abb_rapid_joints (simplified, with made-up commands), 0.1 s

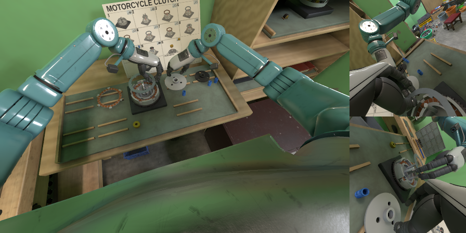R joints 52 36 -45 85 81 -64 -69, 551 -158 78, 34 6 -94, -1 100 5, 25, tips 15 19 124, 15 75 125, 6 43 74. L joints 71 9 -65 68 86 -69 -42, 510 -48 120, -1 -4 -100, 1 100 -4, 8, tips 15 -35 124, 24 -58 125, 6 -59 125. Torso joints 354. Base. Camera 113 -19 530, 44 -14 -89, -29 -96 0
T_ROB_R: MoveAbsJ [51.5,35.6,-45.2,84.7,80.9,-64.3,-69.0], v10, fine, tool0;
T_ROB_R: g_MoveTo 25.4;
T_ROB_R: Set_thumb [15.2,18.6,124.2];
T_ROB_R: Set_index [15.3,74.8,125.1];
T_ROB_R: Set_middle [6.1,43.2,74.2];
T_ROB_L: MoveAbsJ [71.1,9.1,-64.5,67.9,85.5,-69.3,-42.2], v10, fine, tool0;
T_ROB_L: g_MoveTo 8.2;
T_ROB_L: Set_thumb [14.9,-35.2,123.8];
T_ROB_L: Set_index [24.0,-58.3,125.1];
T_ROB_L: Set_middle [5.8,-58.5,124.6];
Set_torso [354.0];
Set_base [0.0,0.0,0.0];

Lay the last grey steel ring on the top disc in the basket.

T_ROB_R: MoveAbsJ [51.5,35.7,-45.2,84.7,81.0,-64.3,-69.0], v10, fine, tool0;
T_ROB_R: g_MoveTo 25.6;
T_ROB_R: Set_thumb [15.3,18.5,125.1];
T_ROB_R: Set_index [15.1,74.3,125.4];
T_ROB_R: Set_middle [6.0,43.3,75.0];
T_ROB_L: MoveAbsJ [68.4,8.6,-65.1,65.9,84.3,-66.9,-44.9], v200, fine, tool0;
T_ROB_L: g_MoveTo 0.0;
T_ROB_L: Set_thumb [17.2,-57.5,114.3];
T_ROB_L: Set_index [21.7,-46.8,120.6];
T_ROB_L: Set_middle [5.5,-49.1,119.6];
Set_base [0.0,0.2,0.0];
